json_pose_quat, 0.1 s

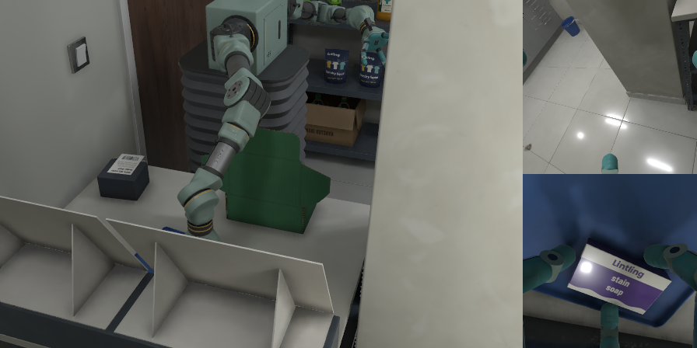R 213 -768 27, 0 0 -100, 98 -20 0, 67, tips 0 -42 147, 36 21 147, -36 20 146. L 434 220 258, 58 -73 -35, -77 -63 4, 142, tips 0 82 147, 71 -41 147, -71 -41 147. Base. Camera 775 -1771 1051, -32 78 -54, 93 37 -1
{"right": {"position": [0.213, -0.768, 0.027], "rotation": [0.001, -0.776, -0.631, 0.001], "gripper": 0.067, "thumb": [0.000, -0.042, 0.147], "index": [0.036, 0.021, 0.147], "middle": [-0.036, 0.020, 0.146]}, "left": {"position": [0.434, 0.220, 0.258], "rotation": [0.258, 0.747, -0.343, 0.508], "gripper": 0.142, "thumb": [0.000, 0.082, 0.147], "index": [0.071, -0.041, 0.147], "middle": [-0.071, -0.041, 0.147]}, "base": [0.000, 0.000, 0.000]}

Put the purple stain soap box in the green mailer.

{"right": {"position": [0.212, -0.766, 0.020], "rotation": [0.002, -0.776, -0.631, 0.000], "thumb": [0.000, -0.041, 0.147], "index": [0.036, 0.021, 0.146], "middle": [-0.035, 0.021, 0.146]}}
